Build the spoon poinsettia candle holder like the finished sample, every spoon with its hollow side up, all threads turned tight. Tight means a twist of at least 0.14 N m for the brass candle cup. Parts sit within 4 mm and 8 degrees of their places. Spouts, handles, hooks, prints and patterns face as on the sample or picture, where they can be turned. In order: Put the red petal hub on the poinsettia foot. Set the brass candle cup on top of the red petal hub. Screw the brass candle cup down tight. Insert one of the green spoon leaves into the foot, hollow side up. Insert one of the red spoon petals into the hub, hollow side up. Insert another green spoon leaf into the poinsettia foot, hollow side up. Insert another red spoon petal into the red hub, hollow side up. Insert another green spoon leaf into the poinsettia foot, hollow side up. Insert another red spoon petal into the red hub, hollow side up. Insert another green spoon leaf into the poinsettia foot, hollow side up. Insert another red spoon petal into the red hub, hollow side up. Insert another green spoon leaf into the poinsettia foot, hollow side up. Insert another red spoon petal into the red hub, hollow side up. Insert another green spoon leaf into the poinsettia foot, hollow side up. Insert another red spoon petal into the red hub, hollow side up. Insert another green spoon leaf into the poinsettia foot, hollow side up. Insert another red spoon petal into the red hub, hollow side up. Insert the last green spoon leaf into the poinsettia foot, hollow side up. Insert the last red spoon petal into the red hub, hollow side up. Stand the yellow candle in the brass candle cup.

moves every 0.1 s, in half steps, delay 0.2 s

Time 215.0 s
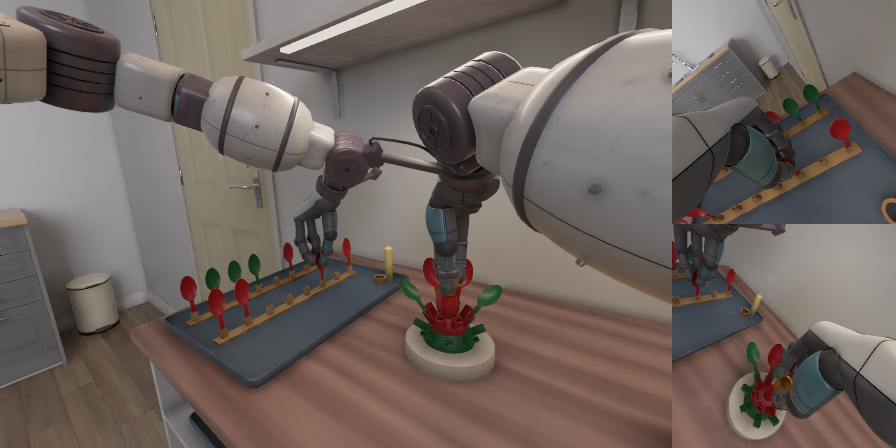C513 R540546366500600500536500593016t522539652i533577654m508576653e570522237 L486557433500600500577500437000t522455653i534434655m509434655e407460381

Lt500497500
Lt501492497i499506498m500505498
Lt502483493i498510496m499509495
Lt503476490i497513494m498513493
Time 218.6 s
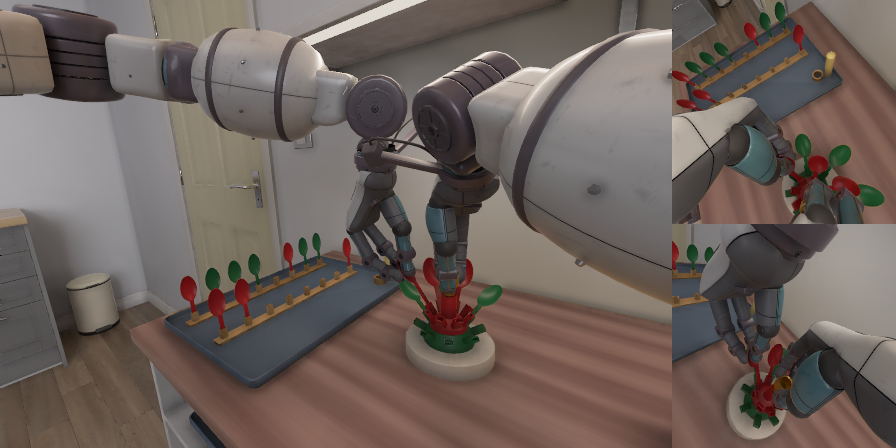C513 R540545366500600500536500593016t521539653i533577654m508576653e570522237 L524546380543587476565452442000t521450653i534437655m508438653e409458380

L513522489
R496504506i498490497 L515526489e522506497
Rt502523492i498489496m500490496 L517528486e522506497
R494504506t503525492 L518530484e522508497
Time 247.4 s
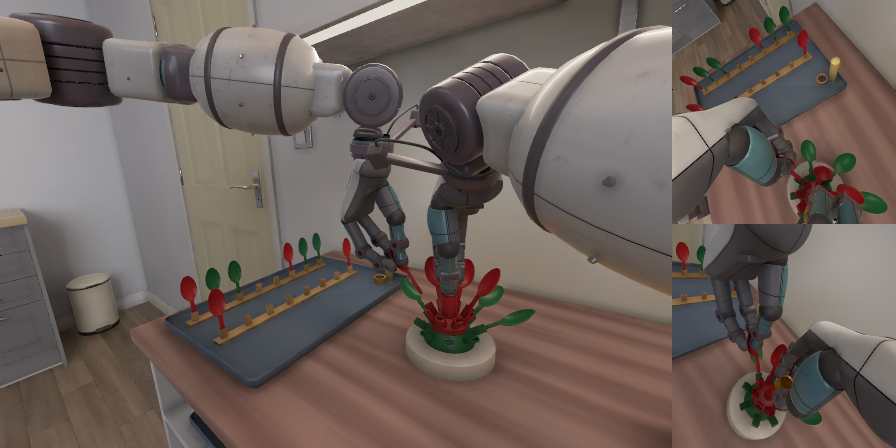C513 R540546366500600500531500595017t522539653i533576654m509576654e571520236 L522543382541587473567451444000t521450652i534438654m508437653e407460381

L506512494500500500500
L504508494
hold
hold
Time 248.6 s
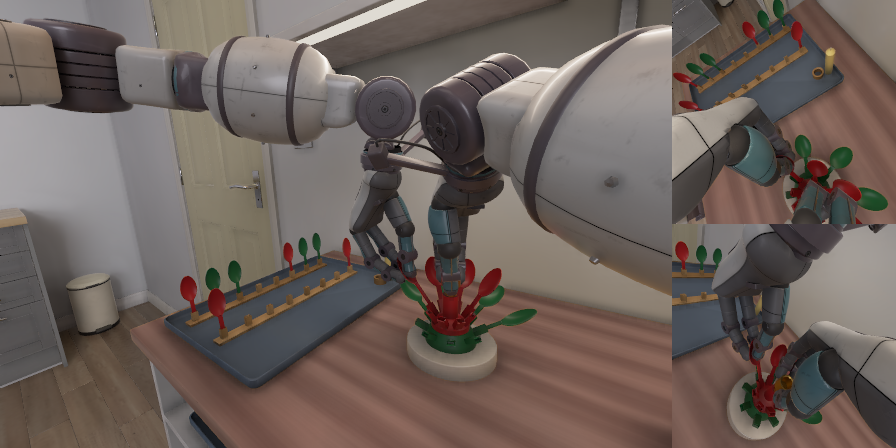C513 R540546366500600500531500595017t521539653i533576653m509577654e571520236 L525547380540588473567452443000t521449652i532437655m508436654e411462381

hold
L504510494501502502500
Le508494498
hold
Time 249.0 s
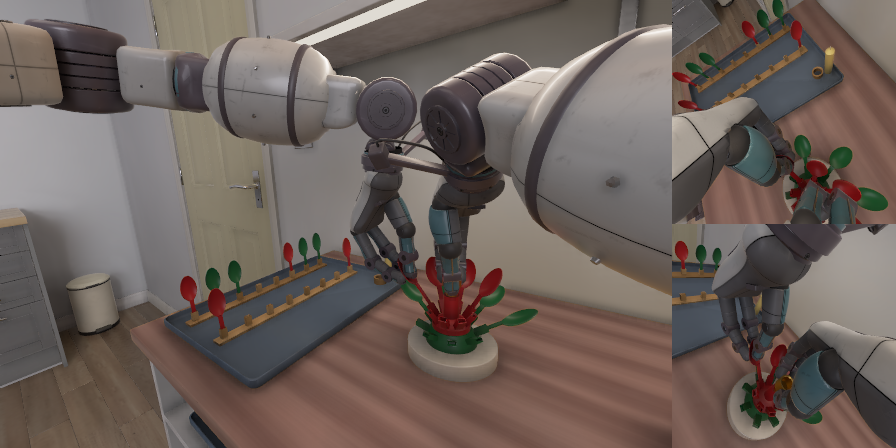C513 R541546365500600500531500595017t521539653i533576653m509577654e571520236 L525547380540588473567452443000t521449652i532437655m508436654e411463381

hold
hold
L506506492
L507506489
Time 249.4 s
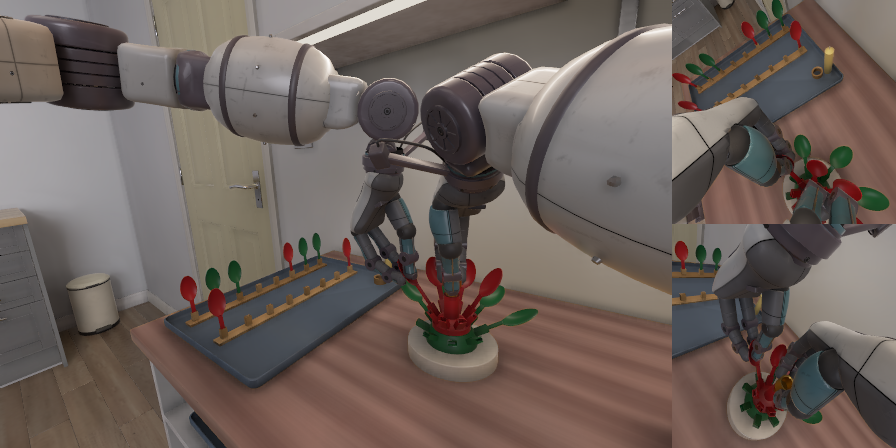C513 R541546365500600500531500595017t521539653i533576653m509577654e571520236 L525547380539588473567453443000t521449652i532437655m508436654e412462380

L507504489
L505504490
hold
L503504495
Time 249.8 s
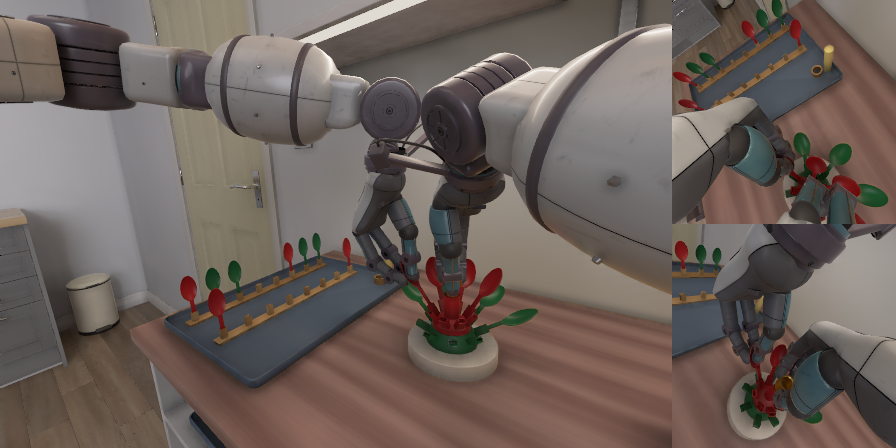C513 R541546365500600500531500595017t521539653i533576653m509577654e571520236 L526547379539588473567453443000t521449652i532437655m508436654e413462380

hold
Rt504525492m500489495 L503504497
hold
L504508494
R495498504 L508512493
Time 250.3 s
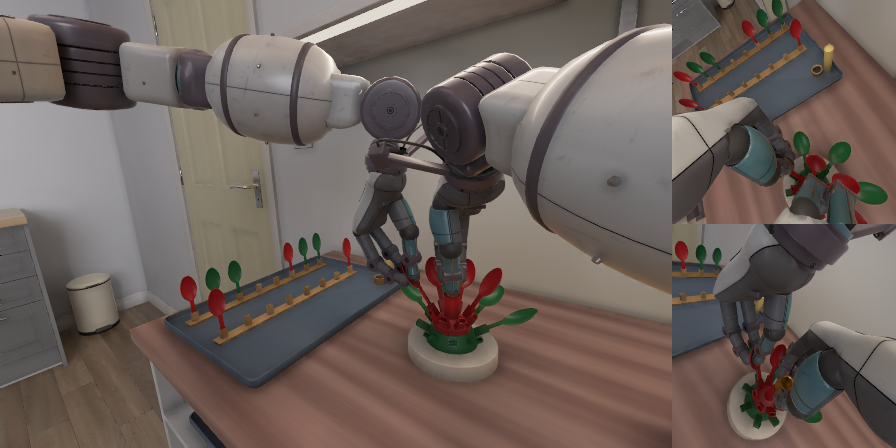C513 R541546365500600500531500595017t521539653i533576653m509576654e571520236 L526547378539588473567453443000t521449652i532437655m508436654e413462380

L510516491
R493498504 L511520490t503480492i497516493
Rt504525492i499489496m499490496 L513524487t503478491i498513494m499511494
L514526485
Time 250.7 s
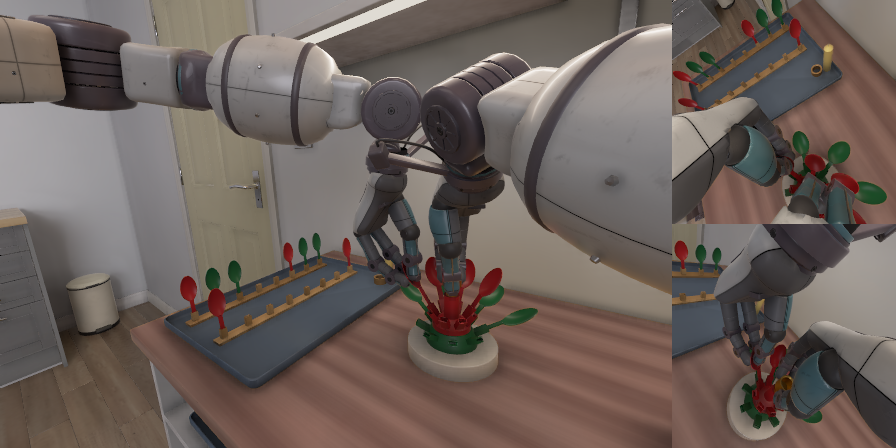C513 R541546365501600500531500595017t520538653i532575653m509576654e571520236 L526548378539588473567453443000t521449652i532437655m508436654e413462380

hold
hold
Rt505524492 L511520490
hold
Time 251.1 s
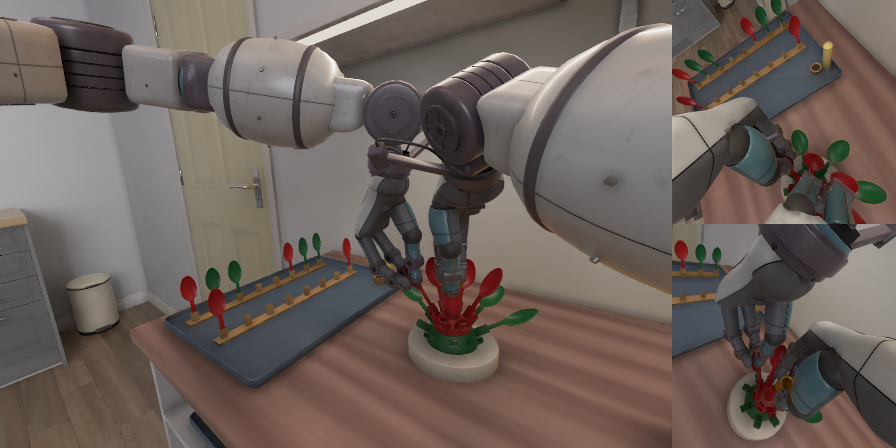C513 R541546365501600499532500595017t520538653i533575653m509576654e571520236 L527549378539588473567453443000t521448652i534436655m508436653e414463380

R494498506 Lt503476490i496515494m499513494
L511520488499500498500t504473488i496517493m499514493
L510522486501500496500t504472487
L510524486501502496500
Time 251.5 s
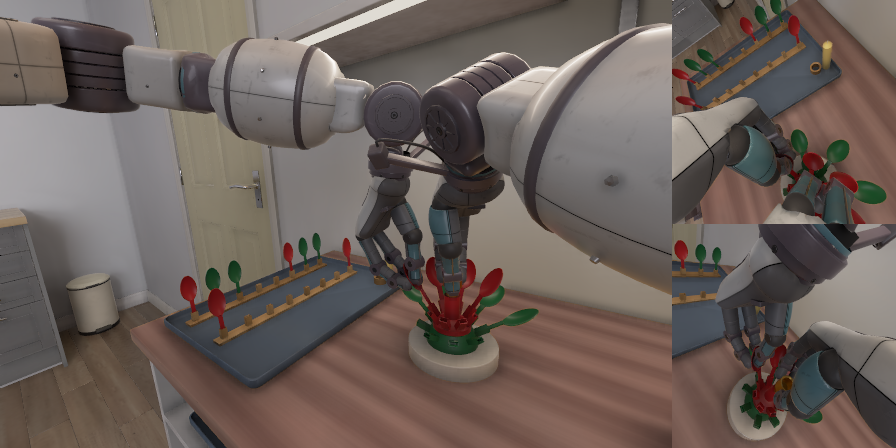C513 R541546365501600499532500595017t520538653i533575653m509576654e571520236 L527549378539588473567453443000t522448651i534436655m509436654e414463380

L512524486501502496500
hold
hold
hold
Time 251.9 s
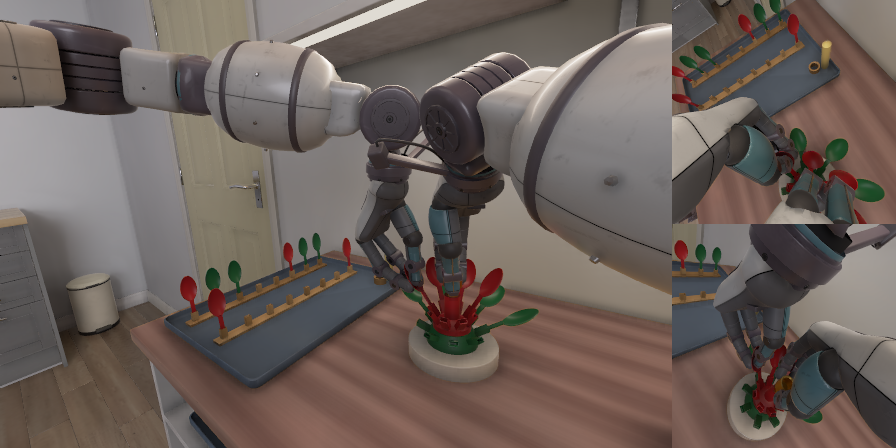C513 R541546365501600499532500595017t520538653i533574653m509576654e571520236 L528550377542587475566452442000t524446651i538436655m512435654e413463380

Rt506524492 L507518489
L505518490
L503520489
hold
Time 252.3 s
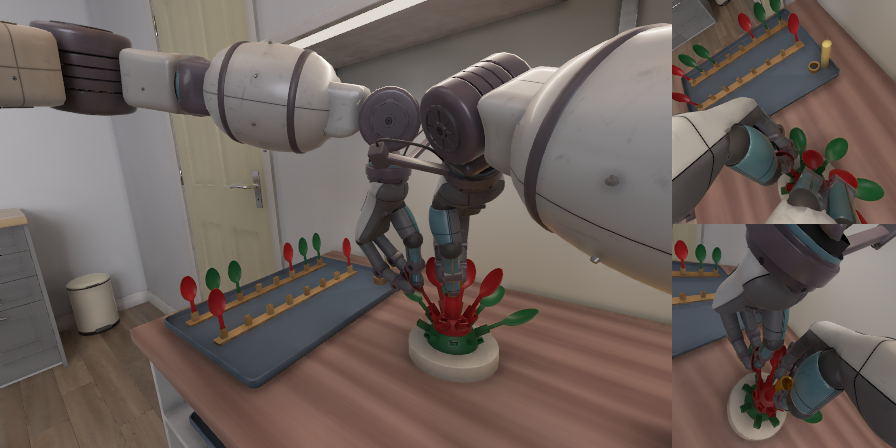C513 R541546365501600499532500595017t520538653i533574653m509576654e571520236 L528550377542587475566452442000t524446651i538436655m512434655e413463380

L506518487
L510516486
L511516488
L511516490
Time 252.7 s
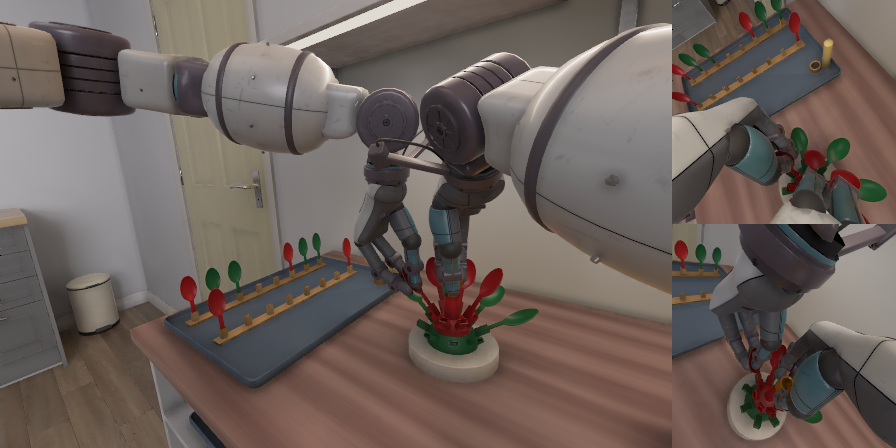C513 R541546365501600499531500595017t520538653i533574653m509576654e571520236 L527550376542587475566452442000t524446650i538436655m512434655e412464381

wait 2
R494506506t503513497i499495499m500495498 L506506492t501487495i495509497m497508496
Rt500501500i500499500m500499500 L502500493501502502500t500501500i500501500m500501500
Rt500499500i500501500m500501500 L503500495i500500499m501500500
Li500500499m501500500
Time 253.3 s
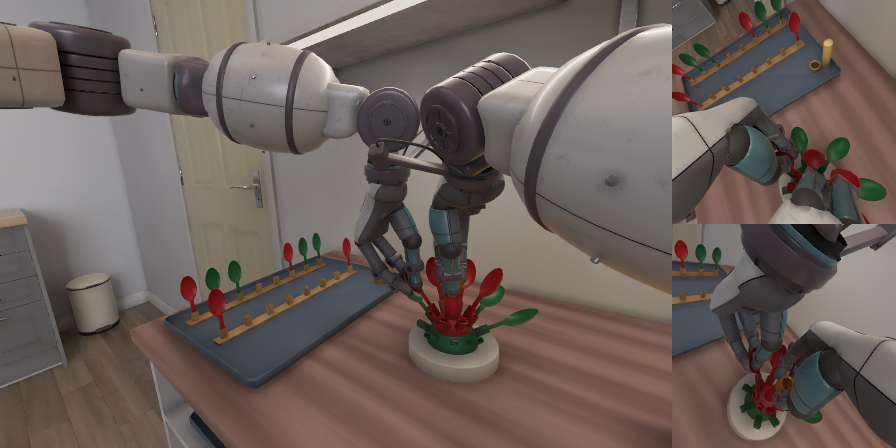C513 R541546365501600500531500595017t520537653i533574653m509576654e571520236 L527550376542587475566452442000t524446651i538435656m512434655e412464381

Rt501501500i500502500m500501500 Lt499500500i500499500m500499499
Rt501501500i500502500m500502500 Lt500501500i499499500
Rt502497499i500505500m500506500 Lt500505500i500495500m500495499
Rt502493499i500510501m500510500 L501500502t498514501i499489499m499490499
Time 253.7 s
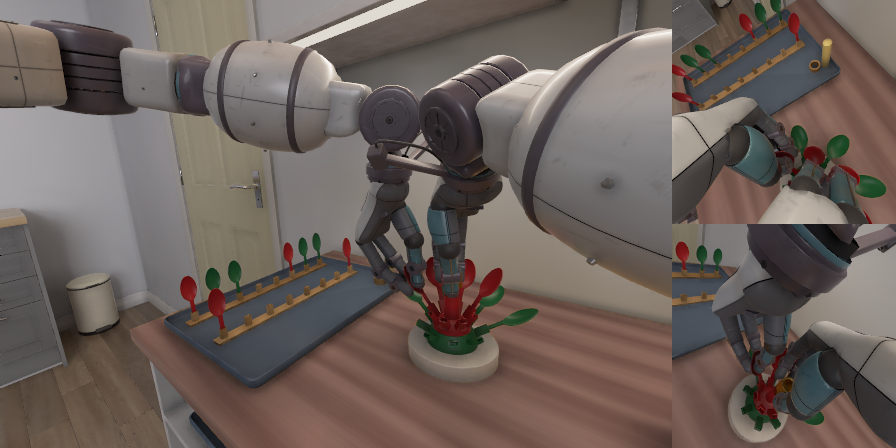C513 R540546366500600500531500595022t519534653i533576653m509578654e571520236 L527550376541588475566452441000t524448651i539432656m512432655e413463380

L494486506t498518502i498485499m498487499e494488500
Rt501497500m500504500 L486472509t498517502i497488499m498489500e484480501
L482464510t499514501i498491500m498491501e479480500
Ri501501501 L482464510i497495500
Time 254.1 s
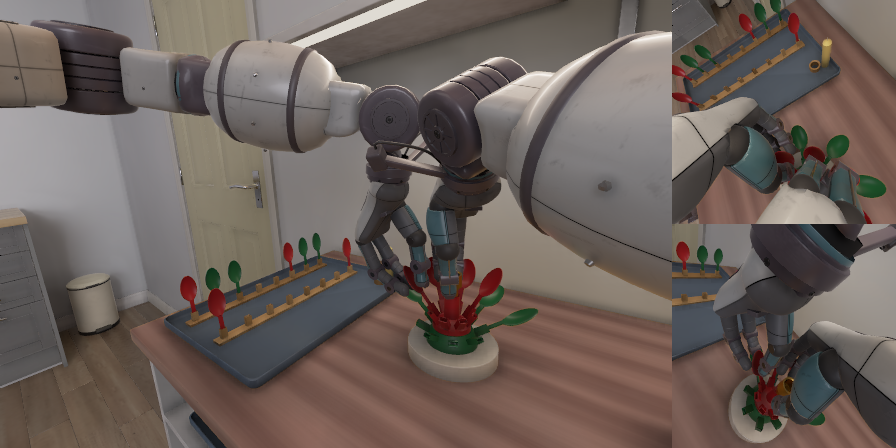C513 R540547366500600500531500595038t521528653i533585654m509588654e571521237 L527548376541588475566452441022t522463652i537420655m511420654e411461380

L475462514501500502500t500503500i498497500
L464460520502500506500
Rt500500501 L443458531506500511500t500498500
R498500501500498500500 L421460542509500514500e448472500
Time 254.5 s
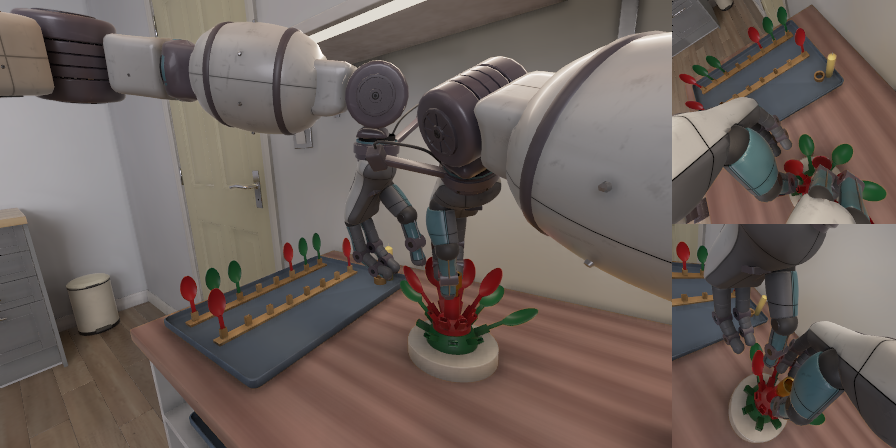C513 R540547366500600500531500595038t521528653i534587655m509588654e571521237 L522541378541588475566453441039t521473653i534414655m509414655e407458381

R498500501500492500500 L401466551509500516500e432470499
R500498500500486500500 L389474554510500518500e422476498
R502500499500476500500 L384484556510498518500e422490498
R503496501500466500500 L384488558510498518500e421494496
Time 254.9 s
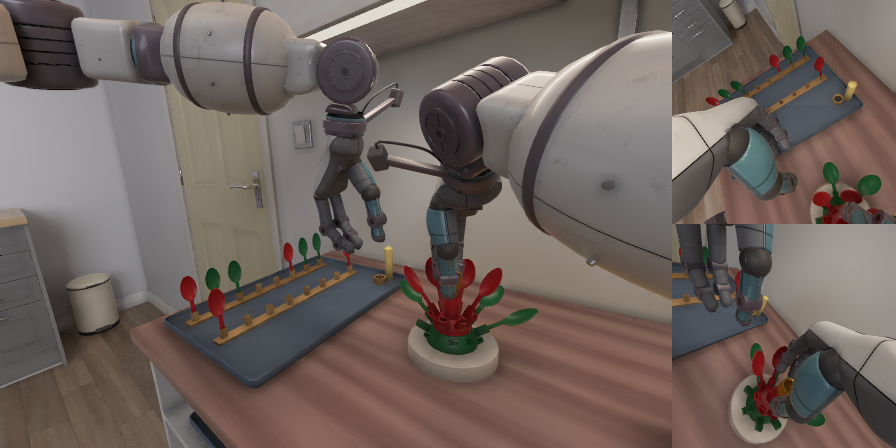C513 R540547366500600500527500596039t521528654i534587655m509588654e571521236 L503532389531593481570464439038t521471653i534413655m509414655e391452381

R500500500500458500500 L384496558511500520500e420498494
R500498500501454502500 L384502556511500520500e424504493
R502498499501452502500 L384506556510500518500e425506490
R502498499501452502500 L384512556510500518500e425510488
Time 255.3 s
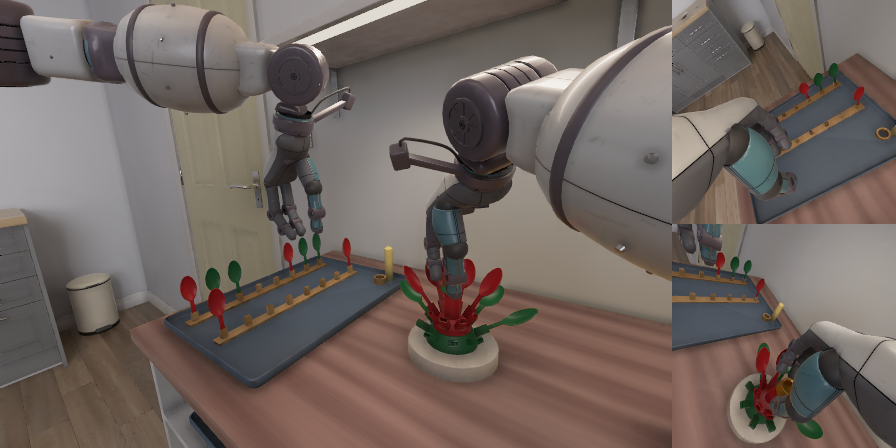C513 R540546366501600500501500600038t521528654i534587655m509588654e573519234 L477530401519597488574478437037t521471653i534413655m509414655e374452379

R502500499500458500500 L386522556511500520500e431516488
R503498501500464500500 L393532551510498518500e438520489
R501498502500474500500 L411544543509498516500e453522492
R500498500500482500500 L435552532509500514500
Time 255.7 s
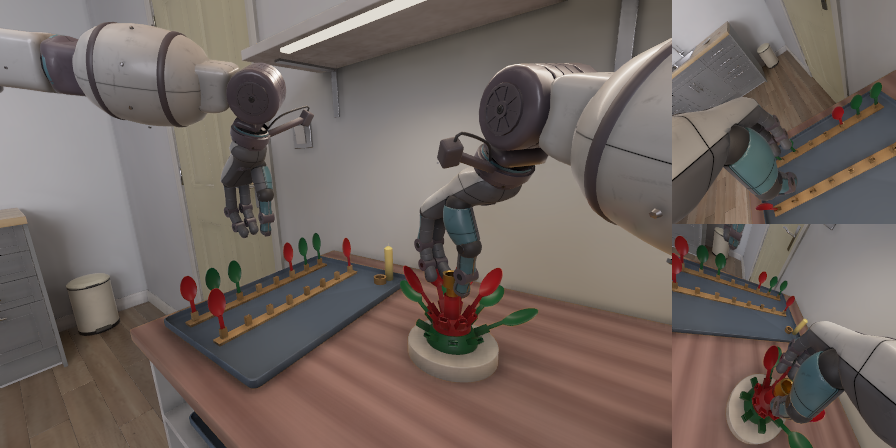C513 R540546366500600500471500596038t521528654i534587655m509588654e573518235 L455532412508600494576490436037t521471653i534413655m509414655e361454377

L466550517
L487542506504500505500
L498522501
hold
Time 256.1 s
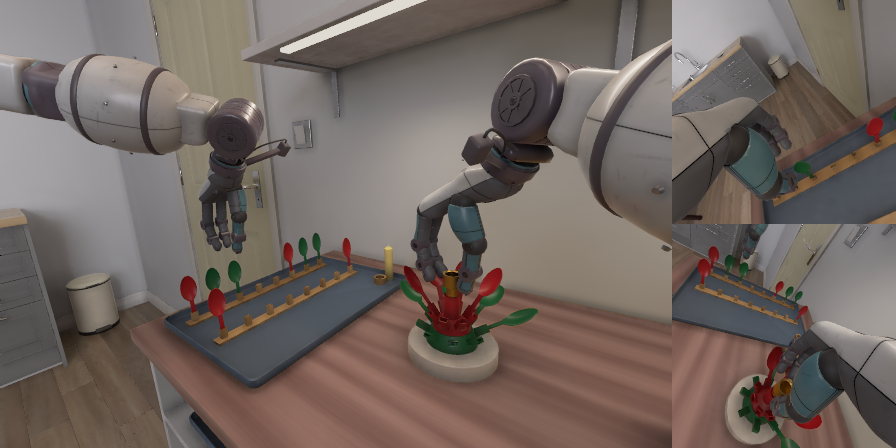C513 R540545366501600501458500591038t521528654i534587655m509588654e573517236 L439543419499600499577500436037t521471653i534413655m509413655e354459377

L500500500
hold
hold
hold
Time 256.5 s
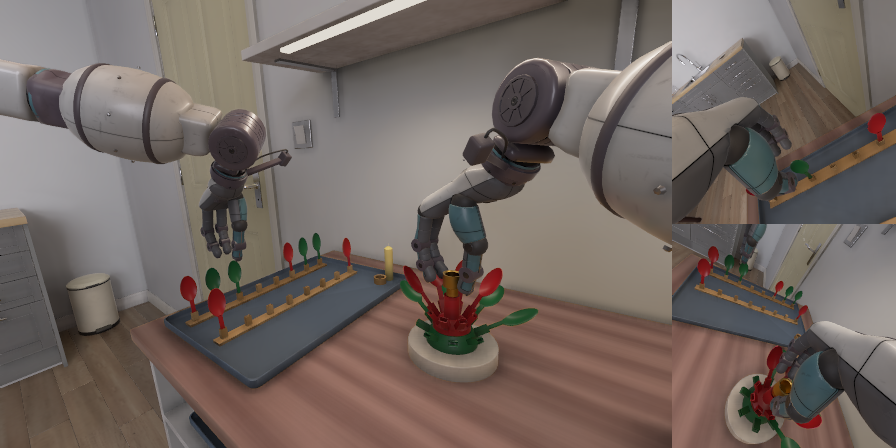C513 R540545366500600501458500591038t521528654i534587655m509588654e573517236 L439545419498600500577502436037t521471653i534413655m509413655e355460377

R500502500 L502500499
R500504500 L502500499
hold
hold
hold
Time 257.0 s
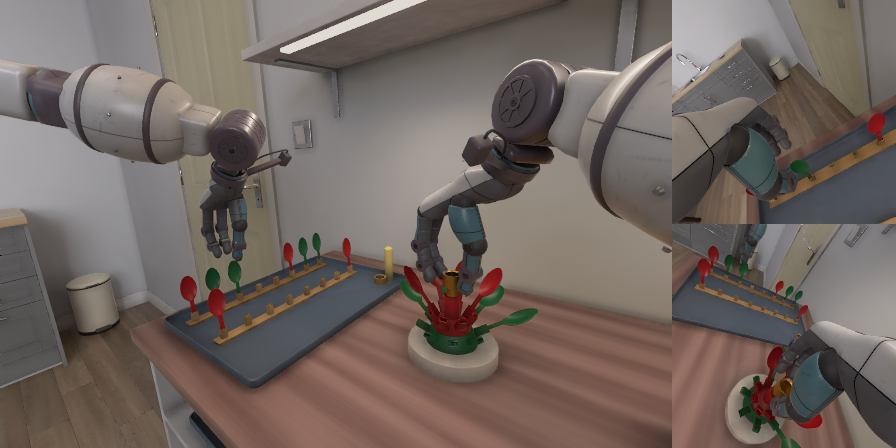C513 R540546366500600500458500591038t521528654i534587655m509588654e572518236 L439545419498600500577502436037t521471653i534413655m509413655e355460377

R503498497t500505500i500495500m501498501 L501512504t500497500i500503500m500504500
R506498492t500508500i500492500m501494501 L502522508498500501500t500496500i500505500m500506500
Rt500511499m500491500 L503528510t500496500m500506500e514500504
Rt500505500i499493500m500494500 L504528507t500497500i500505500m500506500
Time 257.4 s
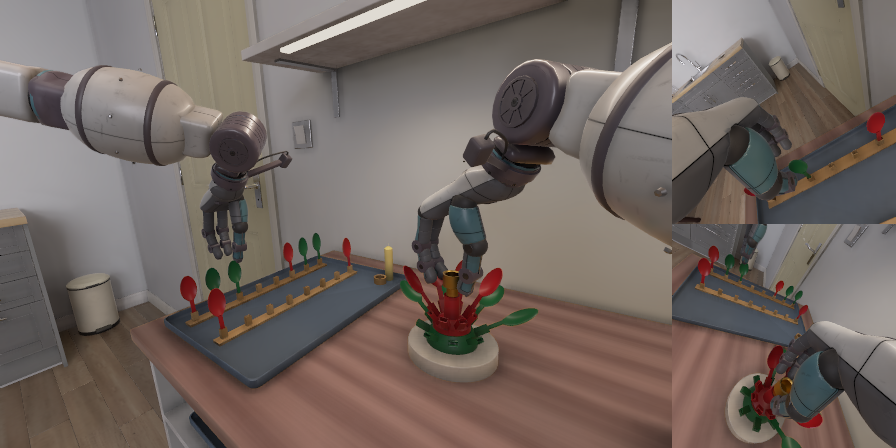C513 R541546365500600501458500591031t521533654i534582655m509585655e573517235 L440548420498600500577501436032t521469653i534416655m509417655e356461377

Rt500501500m500494500 L504528505499500498500t500497500i500505500m500506500
R500500500498500501500t500502499i500498499m500499499 L501530504t500497500i500505500m500506499
Rt501514495i499493497m499494497 L499528504t500497500i500505500m500506499
Rt502524492i498489496m499490495 L499524503498500501500t500496500i500505500m500505500
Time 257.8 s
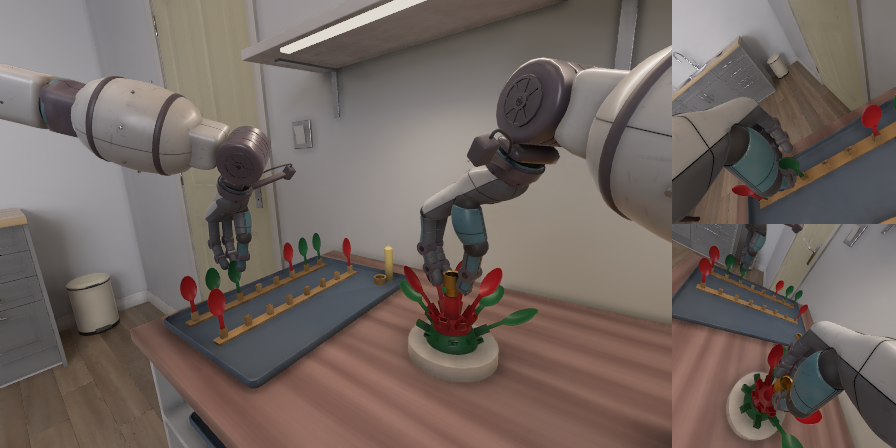C513 R541546365500600500458500591021t521536654i534577655m509579655e573518235 L440553421498600499577501436023t522466653i534421655m509424655e358461378

Rt502520494i498491497m499492497 L500514500t500496500i500505500m500504500
Rt503526491i498488496m500489496 Lt500496500i500505500m500505500
Rt502522493i499489497m500491497 Lt500496500i500505500m500505500
Lt500496500i500505500m500505500
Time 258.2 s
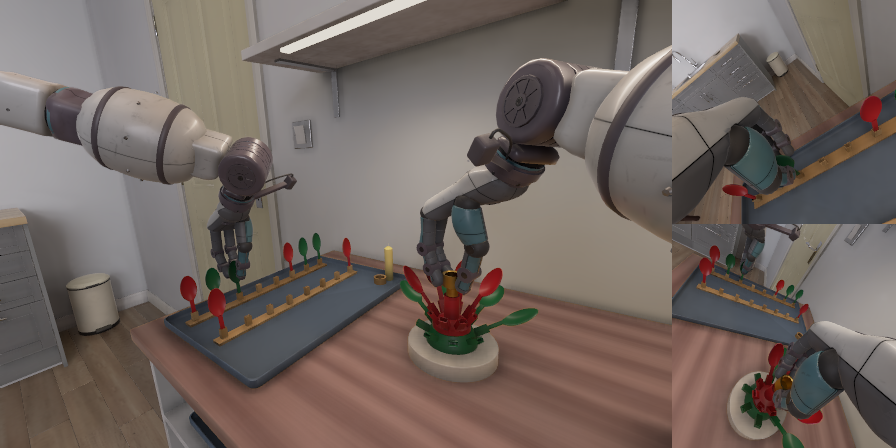C513 R541546365500600500458500591017t521539652i533576654m509577654e573517235 L440557421498600498577500436011t522461653i534428655m509431654e359463378

Rt502521493 Lt500496500i500506500
Rt502519494i498491497m499492497 Lt499496500
Rt502518495i498492497m499493497 Lt499496500
Rt502517495m500494497 Lt500496500
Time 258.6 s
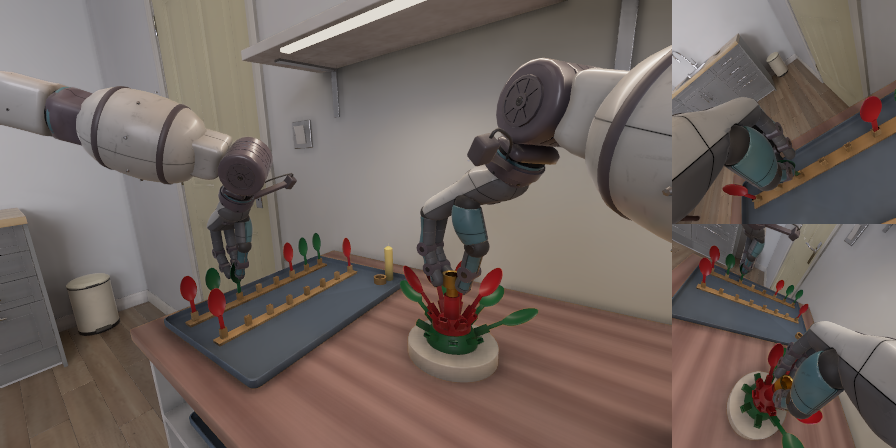C513 R541546365500600500458500591017t521539653i534576654m509577654e573517235 L440557421498600498577500436001t522456653i534434655m509435654e359463378

Rt502516495i498493497 Lt500495500
Lt500497500
Lt501489496i498506497m499506497
Rt502518494i499491497m499493497 Lt503478491i497513495m498512494
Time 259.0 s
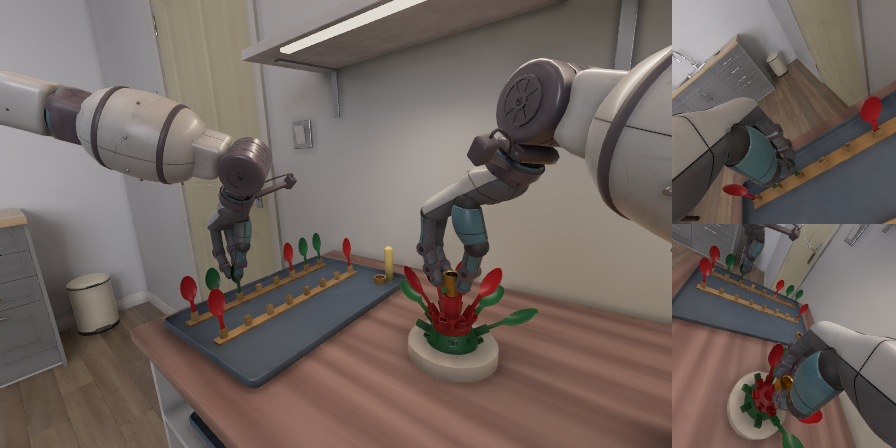C513 R541546365500600500458500591018t522539653i534576654m509578654e573517235 L440557421498600498577500436000t521452653i534435655m509435655e359463378

R499496503t502519494i499490497m499492497 L500498500t504470486i496516493m498516491
R501486502t502521493i498489497m500491497 L500482500
R500476500500502500500 L500466500t504471487i495516493
R498474501502514499500t502524492i498487496m500489496 L501454497499502496500e487482494
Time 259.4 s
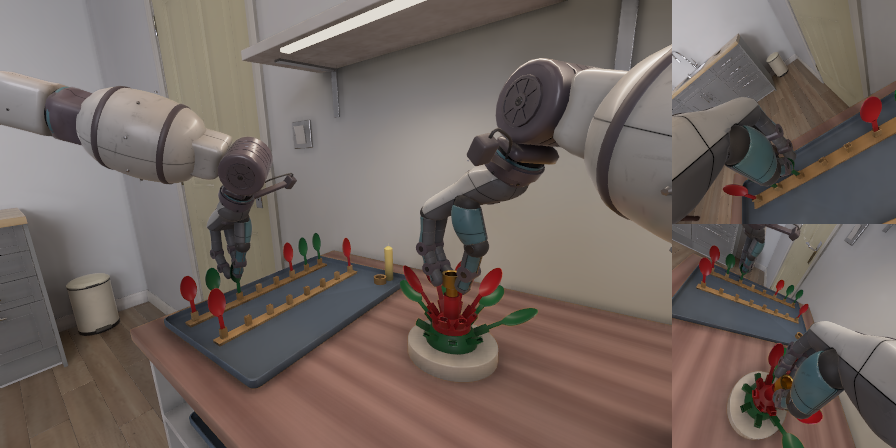C513 R541546365500600500458501591017t522539652i534576654m508578654e573517235 L440557422498600498577500436000t521449652i534437654m505439653e359463378

R496478499502526499500t502525491i498486495m499488495 L509448495496504493500m504511494
R497484497502540499500t503526491i498485495m499486494 L534446493490506489500t503472487i497518492
R497480499500548500500t502524492m499487494e507494489 L560454491482510483500
R499482503500552500500t502523493i497487496m499488495e505492496 L591468488478514478500i496519491m497509495
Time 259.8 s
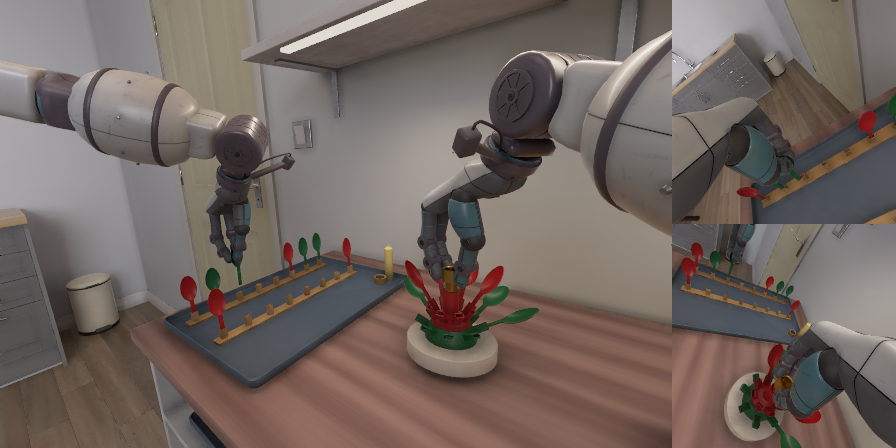C513 R541544365500600500475500597017t522540652i534576654m509578654e573517234 L444546421503600495575494434000t524450652i533435655m511440652e356459377

R499486503502552499500t502521493i497488496m500489495e501496502 L610480482475516474500
R496492501502550499500t502519494i498489497m500490496e496502508 L617492479474516473500
R496490499500548500500t501517495i499490497m500491496e494502514 L619502477474516471500
R496490499500542500500t500515496m500492497e493500517 L618510475474516471500
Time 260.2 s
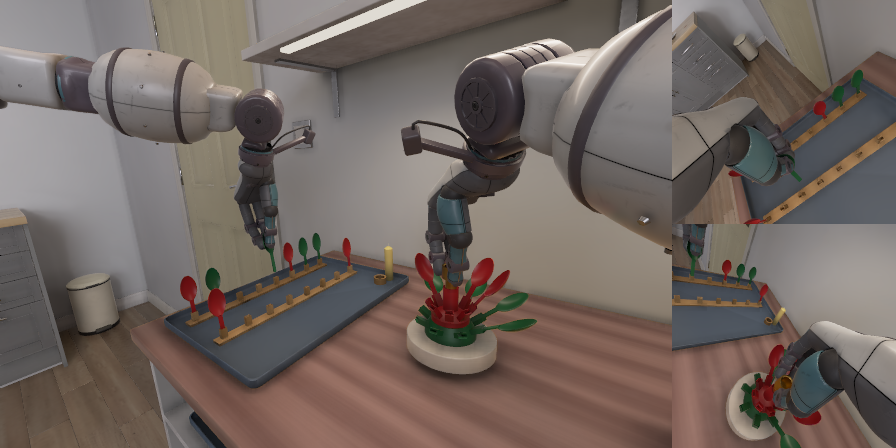C513 R541543366500600500508500600017t522539653i534576655m509578654e574516234 L464541418517596478566473430000t523450652i531435655m510440652e362458379

R496488501499530498500t500514496i498492497m500493497e494498514 L618516475474516471500t500471486
R497488499499516498500t500512496e497496509 L617520473475514468500
R497492499t500511497i498494498m500495498e501496504 L616526469475514468500
R499500498t500510497e501500497 L613532466476516470500
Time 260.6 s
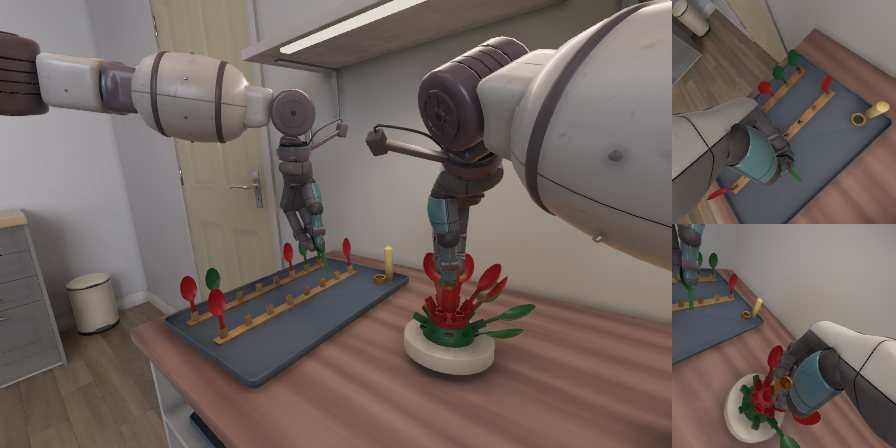C513 R540542366500600500535500593018t521539653i534576655m509578655e572517237 L493543411533583455547444432000t523450652i531435655m510440652e379462382

R499508498e499506496 L605536462476514472500t499471487i498520491
R499510498i499494498e499506496 L588538461477512476500
R499512498t501511497e501506496 L566540462483510478500
R497510499t501513496m499494497e501506496 L542534468489506485500
